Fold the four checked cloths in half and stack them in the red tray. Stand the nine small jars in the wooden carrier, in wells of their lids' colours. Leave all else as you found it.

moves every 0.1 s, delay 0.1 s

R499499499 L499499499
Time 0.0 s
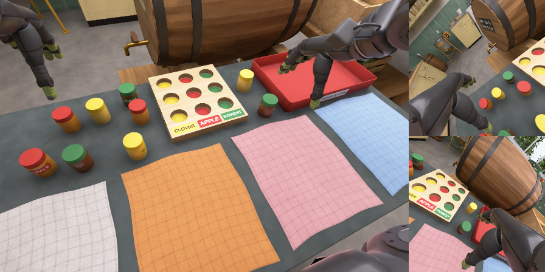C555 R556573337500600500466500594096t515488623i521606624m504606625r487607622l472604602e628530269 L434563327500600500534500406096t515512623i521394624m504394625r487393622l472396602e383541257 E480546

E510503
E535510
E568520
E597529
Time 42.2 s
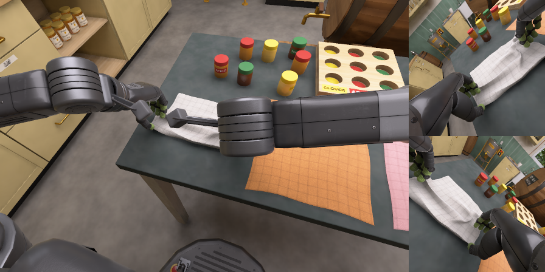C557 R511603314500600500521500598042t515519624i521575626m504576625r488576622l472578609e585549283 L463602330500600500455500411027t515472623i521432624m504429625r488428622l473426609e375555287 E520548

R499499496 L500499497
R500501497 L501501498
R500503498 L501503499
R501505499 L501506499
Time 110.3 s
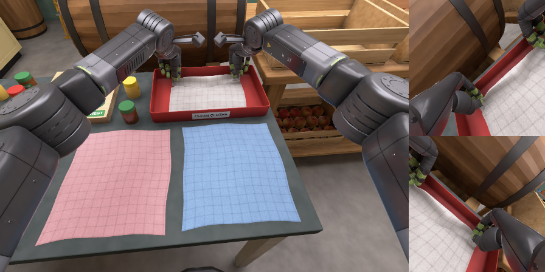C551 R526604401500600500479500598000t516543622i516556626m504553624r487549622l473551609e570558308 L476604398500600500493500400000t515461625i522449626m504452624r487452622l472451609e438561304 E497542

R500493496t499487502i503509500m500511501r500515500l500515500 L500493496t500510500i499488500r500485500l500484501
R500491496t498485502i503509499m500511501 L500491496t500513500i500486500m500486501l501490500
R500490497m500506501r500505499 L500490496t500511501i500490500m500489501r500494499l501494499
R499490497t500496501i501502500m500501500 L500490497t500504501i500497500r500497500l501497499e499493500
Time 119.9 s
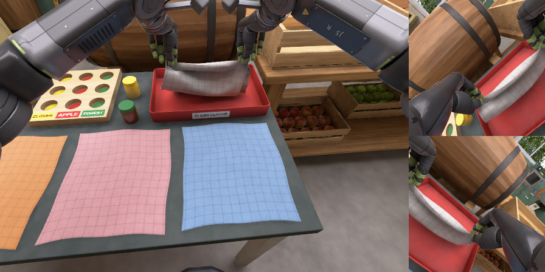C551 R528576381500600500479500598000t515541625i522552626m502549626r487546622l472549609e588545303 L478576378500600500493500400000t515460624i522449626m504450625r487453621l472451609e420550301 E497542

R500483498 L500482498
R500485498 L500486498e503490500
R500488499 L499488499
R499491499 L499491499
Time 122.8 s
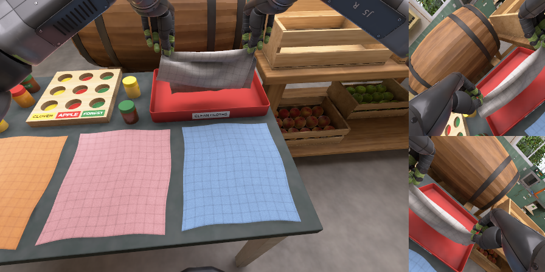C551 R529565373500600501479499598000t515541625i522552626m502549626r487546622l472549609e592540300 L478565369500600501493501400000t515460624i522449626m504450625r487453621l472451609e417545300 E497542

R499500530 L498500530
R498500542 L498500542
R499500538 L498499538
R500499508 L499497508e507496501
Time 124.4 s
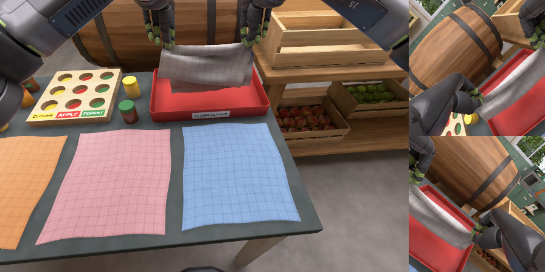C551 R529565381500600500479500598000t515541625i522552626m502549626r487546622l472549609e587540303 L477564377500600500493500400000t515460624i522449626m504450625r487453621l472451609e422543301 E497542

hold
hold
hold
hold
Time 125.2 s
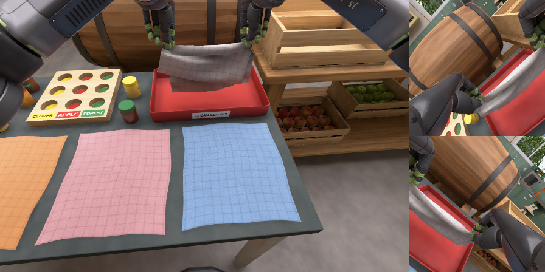C551 R529565381500600500479500598000t515541625i522552626m502549626r487546622l472549609e586540303 L477565377500600500493500400000t515460624i522449626m504450625r487453621l472451609e422543301 E497542

hold
hold
hold
hold
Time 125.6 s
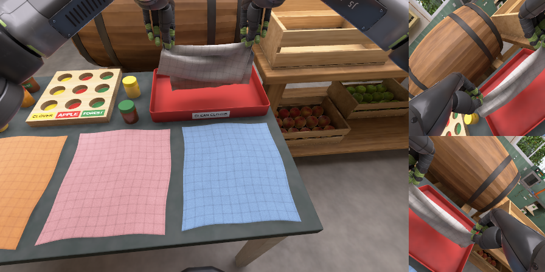C551 R529565381500600500479500598000t515541625i522552626m502549626r487546622l472549609e586540303 L477565377500600500493500400000t515460624i522449626m504450625r487453621l472451609e422543301 E497542

hold
hold
hold
hold
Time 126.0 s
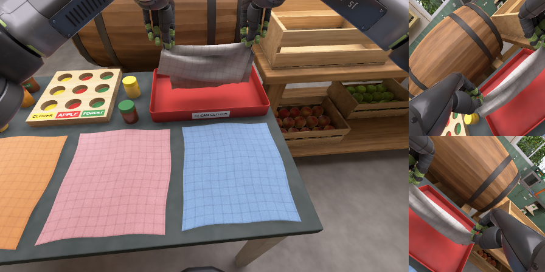C551 R529565381500600500479500598000t515541625i522552626m502549626r487546622l472549609e586540303 L477565377500600500493500400000t515460624i522449626m504450625r487453621l472451609e422543301 E497542

hold
hold
hold
hold
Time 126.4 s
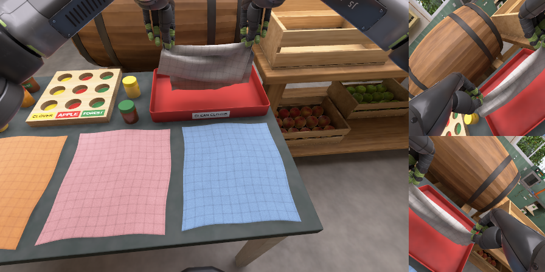C551 R529565381500600500479500598000t515541625i522552626m502549626r487546622l472549609e586540303 L477565377500600500493500400000t515460624i522449626m504450625r487453621l472451609e422543301 E497542

hold
hold
hold
hold
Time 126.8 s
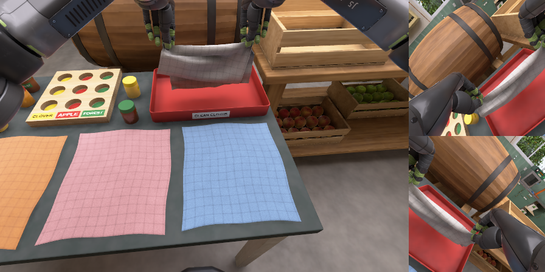C551 R528565381500600500479500598000t515541625i522552626m502549626r487546622l472549609e586540303 L477565377500600500493500400000t515460624i522449626m504450625r487453621l472451609e422543301 E497542

hold
hold
hold
hold
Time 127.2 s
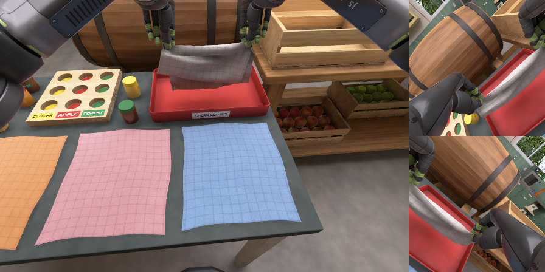C551 R528565381500600500479500598000t515541625i522552626m502549626r487546622l472549609e586540303 L477565377500600500493500400000t515460624i522449626m504450625r487453621l472451609e422543301 E497542

hold
hold
hold
hold
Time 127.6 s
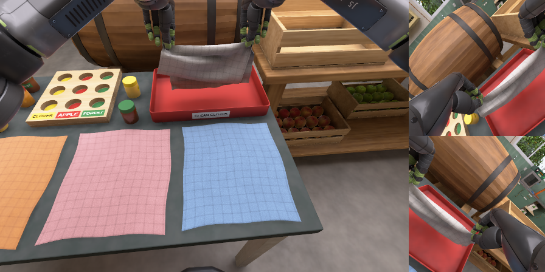C551 R528565381500600500479500598000t515541625i522552626m502549626r487546622l472549609e586540303 L477565377500600500493500400000t515460624i522449626m504450625r487453621l472451609e422543301 E497542

hold
hold
R501500496 L499500497
R501501493 L500501494
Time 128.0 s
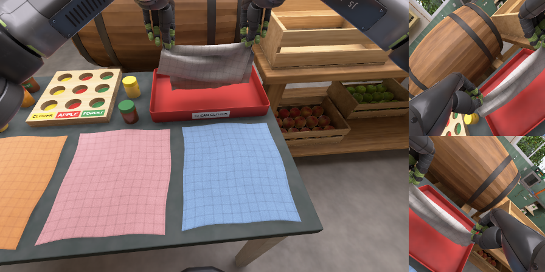C551 R528565381500600500479500598000t515541625i522552626m502549626r487546622l472549609e586540303 L477565377500600500493500400000t515460624i522449626m504450625r487453621l472451609e422543301 E497542

R501503489 L500503490
R501504486 L500504486
R501506483 L500506482
R501506480 L501506479
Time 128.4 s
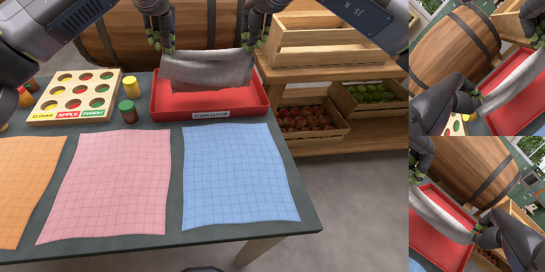C551 R529567377500600500479500598000t515541625i522552626m502549626r487546622l472549609e589541301 L478566373500600500493500400000t515460624i522449626m504450625r487453621l472451609e419545300 E497542

R502507478 L501507478
R502506477 L501506478
R502505477 L501505477e490502496
R502503477 L501504477
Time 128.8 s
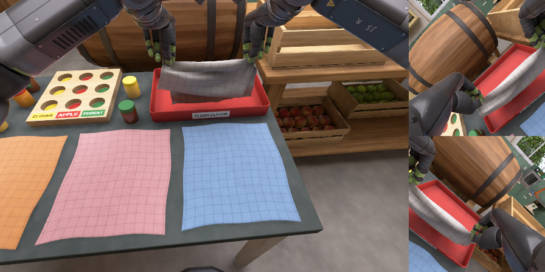C551 R529570368500600500479500598000t515541625i522552626m502549626r487546622l472549609e595543299 L478569365500600501493501400000t515460624i522449626m504450625r487453621l472451609e415548299 E497542

R501502477 L501502476
R501502477 L501502476
R502500477 L501500477
R502499476 L501500477
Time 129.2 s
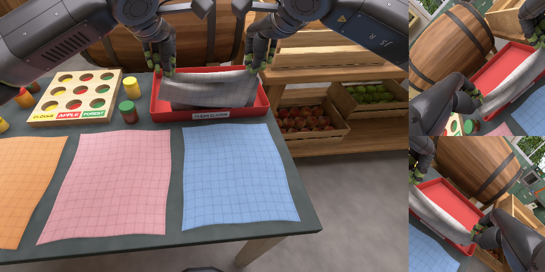C551 R530571360500600500479499598000t515541625i522552626m502549626r487546622l472549609e600544296 L479571356500600501493501400000t515460624i522449626m504450625r487453621l472451609e411549298 E497542

R502499476 L501498477
R501499477 L501498477
R501498479 L501498479
R501498481 L500499481
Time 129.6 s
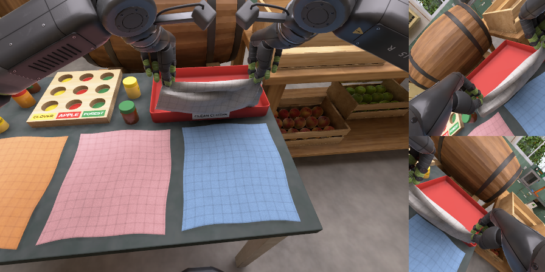C551 R531571350500600500479500598000t515541625i522552626m502549626r487546622l472549609e605544292 L480571346500600501493500400000t515460624i522449626m504450625r487453621l472451609e407549296 E497542

R501499484 L500499484
R501499487 L500500486
R501499490 L500499489e498498499
R500498493 L500499492e498497499
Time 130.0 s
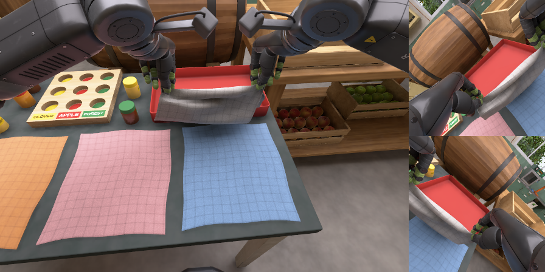C551 R531571345500600500479500598000t515541625i522552626m502549626r487546622l472549609e607544291 L480571341500600500493500400000t515460624i522449626m504450625r487453621l472451609e406549296 E497542

R500498495
hold
R500499499
hold
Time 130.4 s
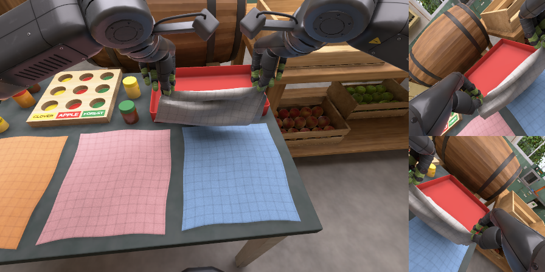C551 R531571344500600500479500598000t515541625i522552626m502549626r487546622l472549609e608544291 L480571340500600500493500400000t515460624i522449626m504450625r487453621l472451609e406549296 E497542

hold
hold
hold
hold
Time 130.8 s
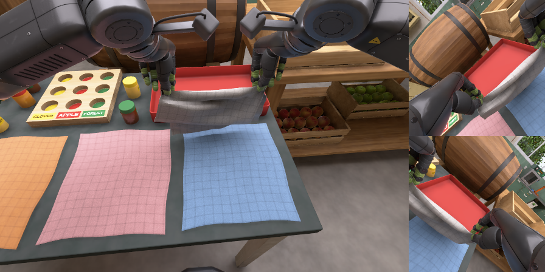C551 R531571344500600500479500598000t515541625i522552626m502549626r487546622l472549609e608544291 L480571340500600500493500400000t515460624i522449626m504450625r487453621l472451609e406549296 E497542

hold
hold
hold
hold
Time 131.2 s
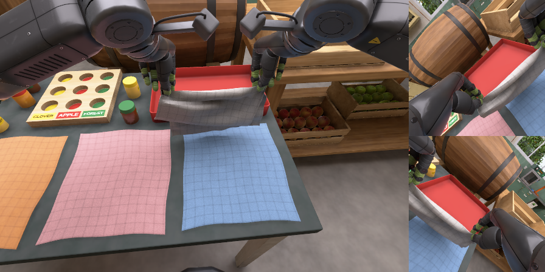C551 R531571344500600500479500598000t515541625i522552626m502549626r487546622l472549609e608544291 L480571340500600500493500400000t515460624i522449626m504450625r487453621l472451609e406549296 E497542

hold
hold
hold
hold
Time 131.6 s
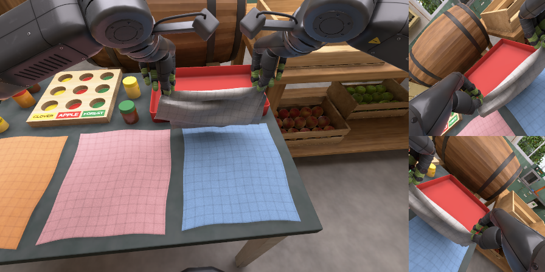C551 R531571344500600500479500598000t515541625i522552626m502549626r487546622l472549609e608544291 L480571340500600500493500400000t515460624i522449626m504450625r487453621l472451609e406549296 E497542

hold
hold
hold
hold
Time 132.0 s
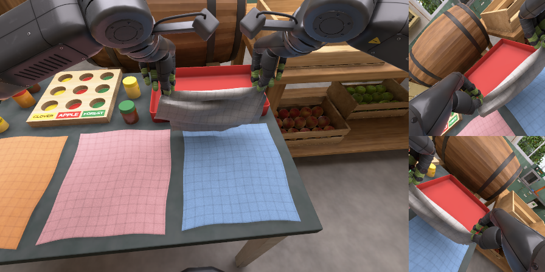C551 R531571344500600500479500598000t515541625i522552626m502549626r487546622l472549609e608544291 L480571340500600500493500400000t515460624i522449626m504450625r487453621l472451609e406549296 E497542

hold
hold
hold
hold
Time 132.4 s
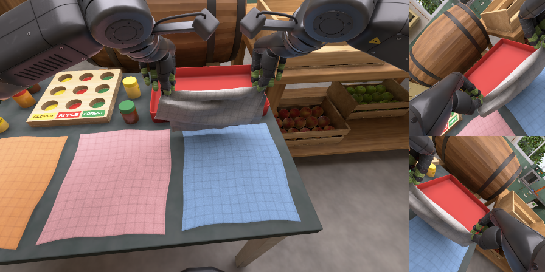C551 R531571344500600500479500598000t515541625i522552626m502549626r487546622l472549609e608544291 L480571340500600500493500400000t515460624i522449626m504450625r487453621l472451609e406549296 E497542

hold
hold
hold
hold
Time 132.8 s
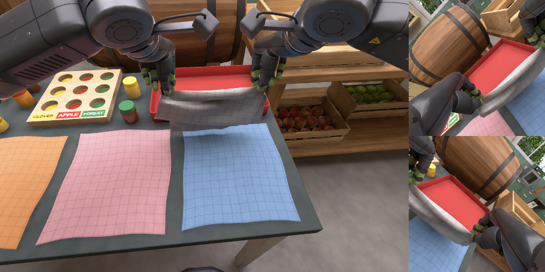C551 R531571344500600500479500598000t515541625i522552626m502549626r487546622l472549609e608544291 L480571340500600500493500400000t515460624i522449626m504450625r487453621l472451609e406549296 E497542

hold
hold
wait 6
R500497499 L499496500
R500494499 L500493500
